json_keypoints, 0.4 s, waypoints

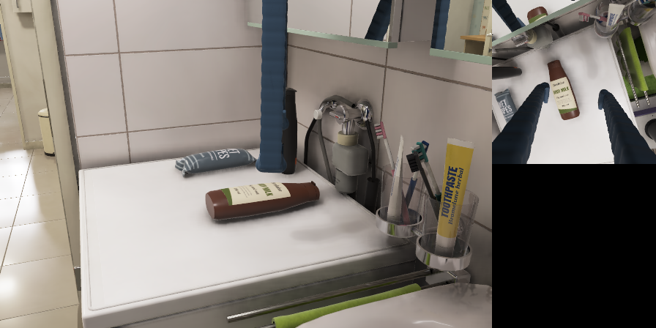R 405 -611 170, 18 -7 -98, -89 42 -19, 127. Camera -309 -314 404, 89 -31 -34, -33 -94 -1
{"arm": {"points": [383.8, -603.0, 287.6, 470.2, -642.1, 183.7, 339.9, -580.1, 155.9]}}

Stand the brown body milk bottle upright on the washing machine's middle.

{"arm": {"points": [478.8, -626.1, 226.7, 550.8, -628.2, 106.4, 405.7, -630.2, 107.1]}}
